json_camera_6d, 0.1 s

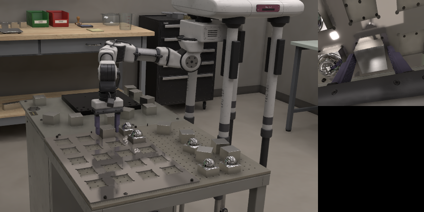R -198 92 1718, -4 96 28, -89 10 -45, 66. Base. Camera 619, 4 -96 -29
{"arm": {"position": [-0.198, 0.092, 1.718], "rotation": [0.457, 0.267, -0.848, -0.889, 0.096, -0.448], "gripper": 0.066}, "base": [0.000, 0.000, 0.000]}

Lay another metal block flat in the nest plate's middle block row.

{"arm": {"position": [-0.197, 0.082, 1.715], "rotation": [0.457, 0.268, -0.848, -0.889, 0.096, -0.449], "gripper": 0.066}, "base": [0.000, 0.000, 0.000]}
